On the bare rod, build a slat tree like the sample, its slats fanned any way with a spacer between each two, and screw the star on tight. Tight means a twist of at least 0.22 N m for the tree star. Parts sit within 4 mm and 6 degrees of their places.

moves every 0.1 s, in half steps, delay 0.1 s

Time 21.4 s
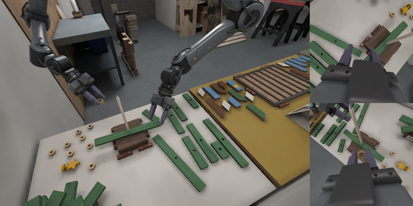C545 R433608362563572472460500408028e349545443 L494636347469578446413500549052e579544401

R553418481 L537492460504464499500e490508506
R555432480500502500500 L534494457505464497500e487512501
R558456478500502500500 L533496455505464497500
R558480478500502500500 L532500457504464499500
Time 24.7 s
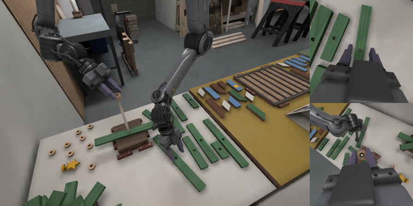C545 R456598354563572470457500410028e362557431 L515665321531587460421500439052e540565398

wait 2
R500502500
R500514500 L501508498497498497500
R500530500 L501516498491498494500
R502556501 L501522498485500488500
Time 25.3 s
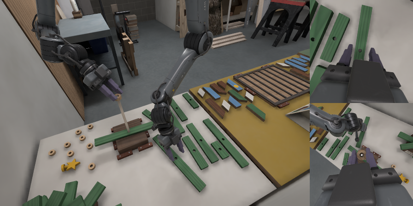C545 R456601354563572470457500410028e363557432 L515666320532585459421500438052e538566397

R502580501 L502524499481500485500
R500592500 L502522499481500485500
R500598500 L502518501485500488500
R500600500 L500518500490500491500
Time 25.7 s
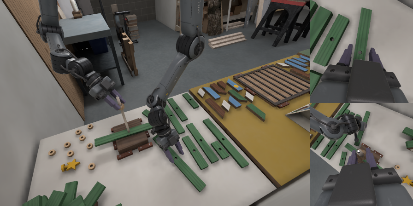C545 R456618354563572470457500410028e367559434 L515671320541575448421500438052e528568393

R500598500 L501518498495500495500
R500600500 L501516498
R500596500 L500514500500500500460
R500586500 L501510502500500500460
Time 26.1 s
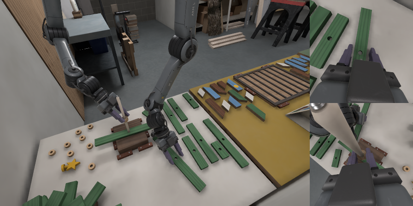C545 R456641354563572470457500410028e374562432 L516675320543572445421500438052e523568390

R499576502 L500504500500500500460
R500562500
R500548500
R500532500 L500500500500500500460
